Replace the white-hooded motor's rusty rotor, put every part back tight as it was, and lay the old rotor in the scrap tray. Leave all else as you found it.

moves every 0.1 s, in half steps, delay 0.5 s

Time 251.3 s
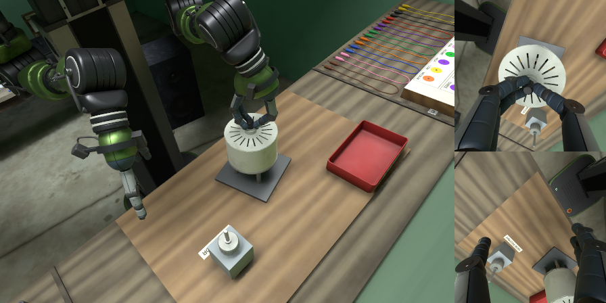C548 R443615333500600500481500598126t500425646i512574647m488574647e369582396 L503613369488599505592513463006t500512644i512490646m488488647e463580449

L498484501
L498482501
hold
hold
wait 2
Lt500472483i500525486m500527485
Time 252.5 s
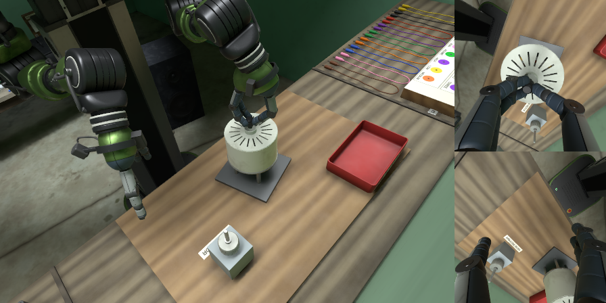C548 R442615333500600500481500598126t500425646i512574647m488574647e369582396 L503610368488599505592513463003t500510643i512491646m488489646e463580448

Lt500490496i500509496m500512495
Lm500511495
Lt500491497
Li500508497m500510496
R513496510t500508500i500492500m500492500 L504500520t500492497
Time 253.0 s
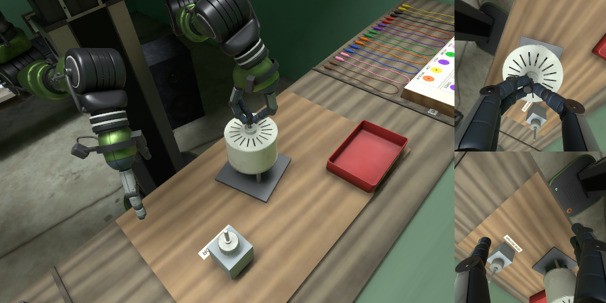C548 R442615333500600500481500598126t500425646i512574647m488574647e369582396 L503608368488599505592513463005t500511644i512490646m488489647e463580448

R540492525t500512500i500488500m500488500 L514502548500498500500i500507497m500509496
R571488543500498500500t500511500i500489500m500489500 L525512580500496500500
R595484557t500510499i500490499m500490499 L533526607500494500500
R610482567500496500500t500511500i500489500m500489500 L537548618500492500500
R618480572t500511500i500489500m500489500 L535568617
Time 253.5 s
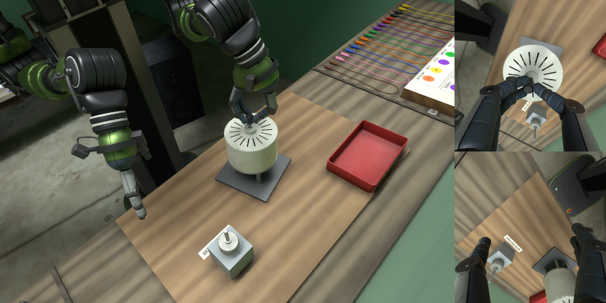C548 R442615333500600500481500598126t500425646i512574647m488574647e369582396 L503608368488599505592513463005t500512645i512490646m488489647e463580448

R618480572502496499500t500512500i500488500m500488500 L532586610500494500500
R618480572t500511500i500489500m500489500 L529598602
R618480572502496499500t500511500i500489500m500489500 L528606599500494500500
R620480571t500511500i500488500m500488500 L529608596502494499500
R620480571500496500500t500512500i500488500m500488500 L528610594
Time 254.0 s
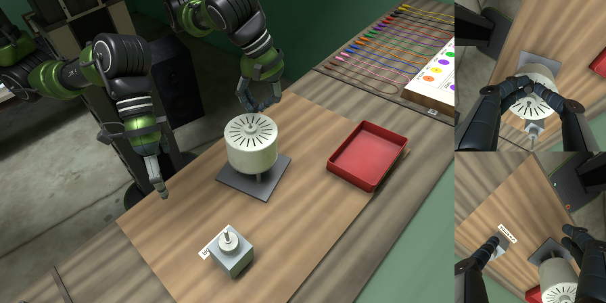C548 R455613341500600499480500598099t500441646i512557647m488557647e376582392 L507611383487599504593513465006t500512645i512490646m488489647e460582459

R618480572t500512500i500488500m500488500 L528610594500494500500
R610480567500496500500t500503499i500497499m500497499 L524606589
R593482558t500503500i500497500m500497500 L520598578500496500500
R568486542501498497500t500503500i500498500m500498500 L514582557
Rt500508498i500494499m500494499 L507564534
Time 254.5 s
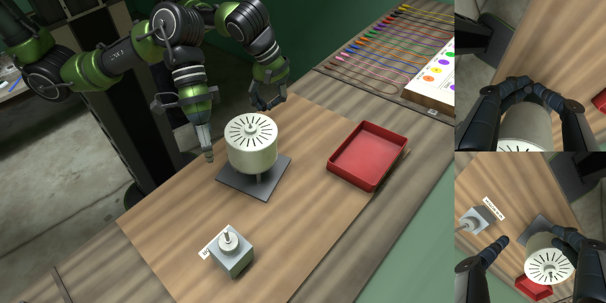C548 R479610355500600500478500598066t500458646i512541647m488541647e395580388 L514630403487599504594514469006t500512645i512490646m488489647e451582474

Rt500502500i500499500m500499500 L501542514
R503498503t500505499i500495499m500495499
Rt500498501i500501501m500501501
hold
hold
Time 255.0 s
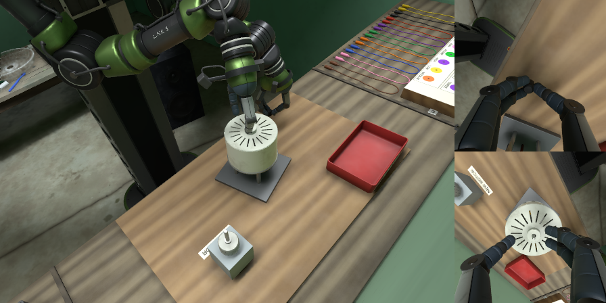C548 R500607367499600500476500597047t500468646i512531647m488531647e413575390 L519651419486599504595515472006t500512645i512490646m488489647e445581477

hold
hold
hold
R497498497
hold
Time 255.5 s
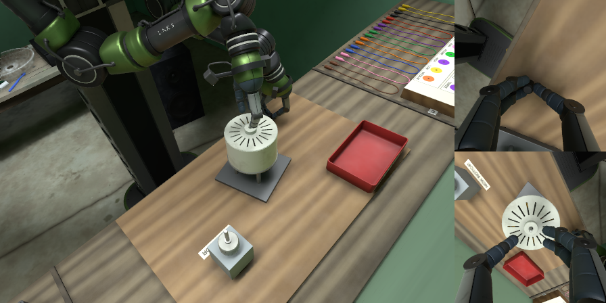C548 R502606368500600500476500597041t500471645i512529647m488529647e415574390 L519656421486599504595514472005t500512644i512490646m488489646e444581477

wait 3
R496502501 L498500501500498500500t500496499i500504499m500505499
R494506502 Lt500499500i500501500m500501500
R494518502 Lt500502500i500498500m500498500
R496532501 L496502501500500500500t500503500i500497500m500497500
R498542501 Lt500504500i500496500m500497500
R498546501500498500500 L498496501t500508500i500491500m500493499
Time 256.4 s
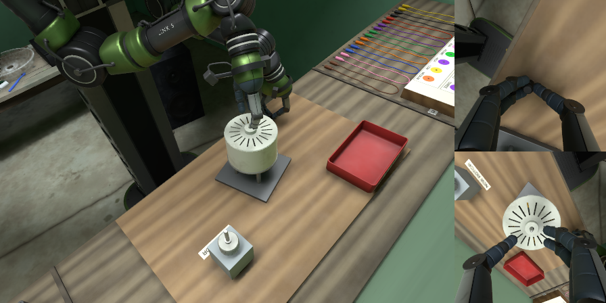C548 R502606368500600500476500597042t500470645i512529647m488529647e415574390 L519656421486599504595514472005t500512644i512490646m488488646e444581477

R496540501 L499472503t500510501i500490500m500493499
R496530501 L502442506t500511502i500493500m500495500
R498518501500500500500 L506410515500494496500t500504501i500497500m500498500
L512390525498488490500t500499500
L516382537498484488500i500501500
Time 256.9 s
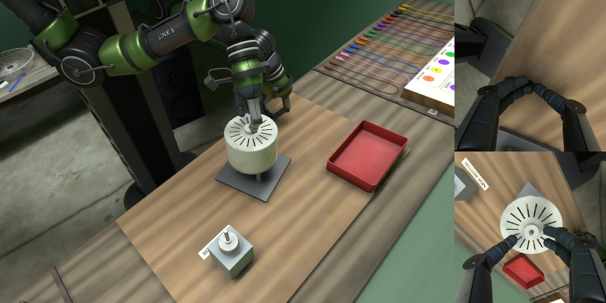C548 R502610368500600500476500597042t500470645i512529647m488529647e413574390 L519656421486599504595514472011t500514644i512487646m488485647e444581477

L519380542497482486500t500498500
L521378543497482486500
L521382543499482486500
L520396540499484487500
Ri500500499 L517416532500486489500
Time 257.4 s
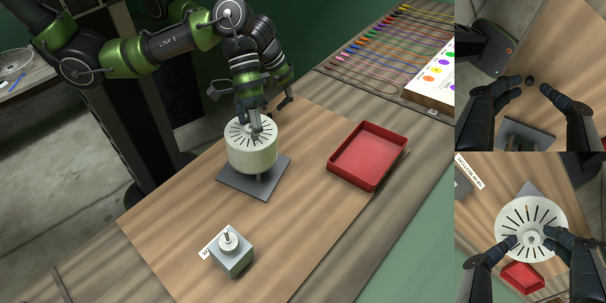C548 R502616368500600500475500597042t500470645i512529647m488529647e412575390 L520645423488599503596512475028t500524645i512479646m488479646e442581479

Rm500500499 L510444520
L504470511
Rt500499500
Ri500500501
Rm500500501
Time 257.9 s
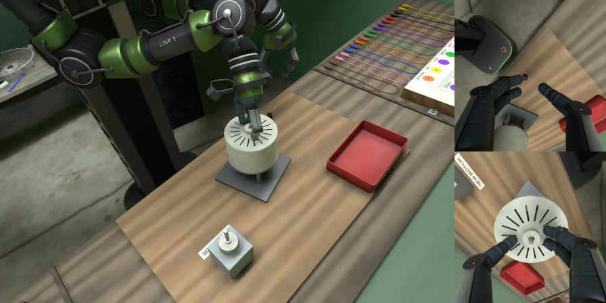C548 R502616368500600500475500597042t500470645i512529647m488529647e413575390 L525622431497600500599503486025t500522645i512480646m488479646e438580480

hold
hold
Ri500501500
L497498499
Rm500501500 L497498497
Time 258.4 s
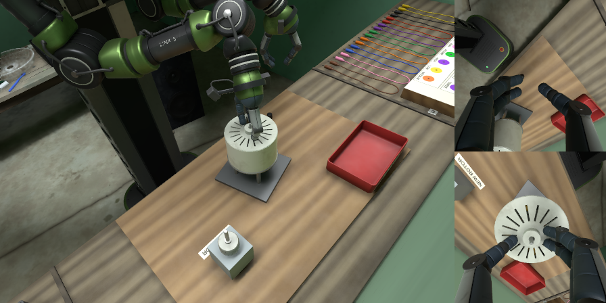C548 R502616368500600500475500597041t500471645i512529646m488529646e412575390 L526615434500600500599500490025t500522645i512480646m488479646e437580479

hold
Rt500499501
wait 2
Rt500508500i500492500m500492500
Rt500512500i500488500m500488500
Rt500513500i500488500m500488500
Rt500506498i500496499m500496499
Rt500513494i500490496m500491496
